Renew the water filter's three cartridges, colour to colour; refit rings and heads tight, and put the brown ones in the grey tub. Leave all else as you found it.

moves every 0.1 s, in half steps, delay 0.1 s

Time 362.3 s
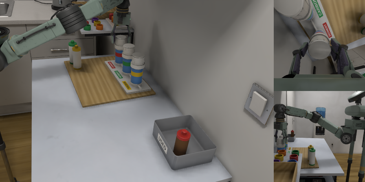C532 R490624568500600500402500482068e445579491

R500502500500394500500
R498500501500392500500
R499500503500392500500
R501500502500392500500
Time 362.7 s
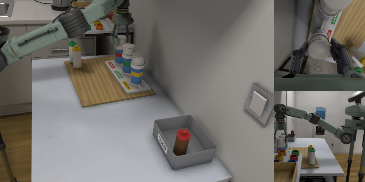C532 R490624568500600500445500417068e447583491

R500500500500392500500
R500500500500394500500
R500500500500392500500
R500500500500390500500
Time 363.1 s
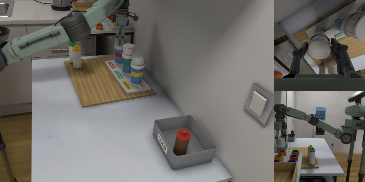C532 R490624568500600500512500401068e448586491

R500500500500390500500
R500500500500394500500
R500502500500392500500
R500500500500390500500
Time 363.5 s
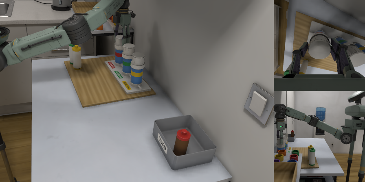C532 R490624568500600500587500450068e449589491

R500500500500394500500
R500500500500394500500
R500500500500392500500
R500500500499390498500
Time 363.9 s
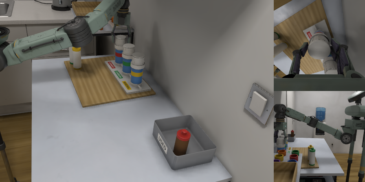C532 R490624568500600500598500518068e450591492

R500500500499394498500
R500500500500394500500
R500502500498398501500e498496501
R500500500498436501500
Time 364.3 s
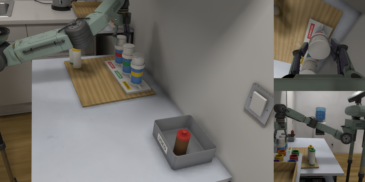C532 R490624568500600500555500584068e451592492

R500498500500478500500
hold
hold
R500500500500502500480
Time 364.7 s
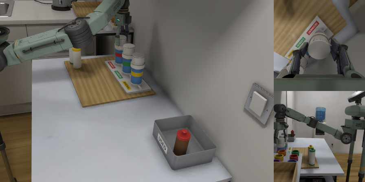C532 R490624568500600500538500592068e450592492

hold
hold
hold
hold
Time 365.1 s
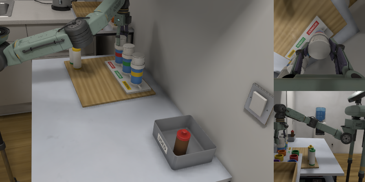C532 R490624568500600500539500592057e450592492

hold
R500500500500506500500
R500500500500544500500
R500502500500586500500
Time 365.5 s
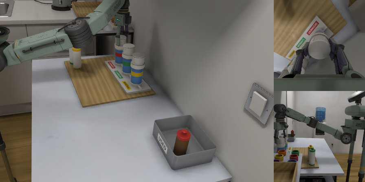C532 R490624568500600500551500586056e450591492

R500502500500606500500
R500502500500606500500
R500502500500608500500
R500502500500610500500
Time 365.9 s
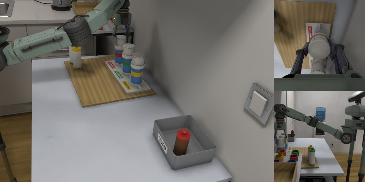C532 R490624568500600500599500513056e449589491

R500502500500610500500
R500502500500606500500
R500502500500608500500
R500502500500608500500
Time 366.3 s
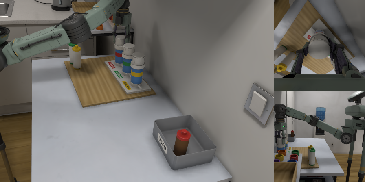C532 R490624568500600500584500446056e448586491

R500502500500608500500e489478500
R500502500500608500500
R500502500500608500500
R500502500500608500500
